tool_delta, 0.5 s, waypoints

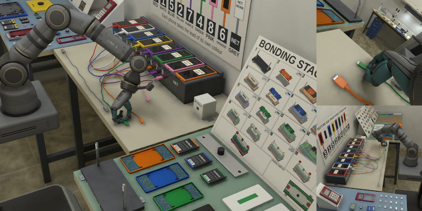R -110 805 1150, 16 98 -14, -83 5 -55, 0, tips 15 32 90, 16 45 91, 5 37 60. Base. Camera 802, 1 54 84, 100 -2 0

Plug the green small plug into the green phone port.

R500488476501500494501t500505498i500495498m500500498 B500500500
